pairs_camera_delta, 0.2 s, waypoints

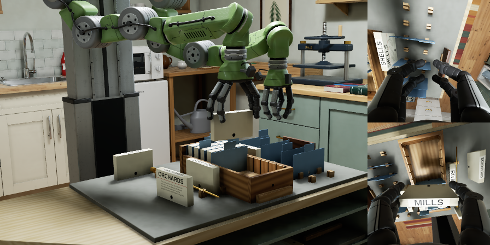R 142 -24 1337, 2 98 19, -90 10 -43, 92, tips 18 -58 149, 18 50 150, -18 68 147, -18 -68 147. L 306 -26 1583, 3 98 18, 75 -14 64, 15, tips 18 16 147, 18 -15 146, -18 -16 147, -18 15 147. Base. Camera 446, -3 -98 -19

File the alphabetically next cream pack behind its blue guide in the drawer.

R: position x=+11 y=+36 z=-1 rotation rx=-0.4 ry=-6.8 rz=-1.8 grip=-1 thumb thumb_x=+0 thumb_y=-1 thumb_z=+0 index index_x=+0 index_y=+0 index_z=+0 middle middle_x=+0 middle_y=-16 middle_z=+4 ring ring_x=+0 ring_y=+16 ring_z=+4 | L: position x=-1 y=+0 z=+1 rotation rx=+0.0 ry=+0.0 rz=+0.1 grip=-1 thumb thumb_x=+0 thumb_y=+1 thumb_z=+0 index index_x=+0 index_y=+1 index_z=+0 middle middle_x=+0 middle_y=+0 middle_z=+0 ring ring_x=+0 ring_y=+0 ring_z=+0 | base forward=+0 left=+0 turn_left=+0.0
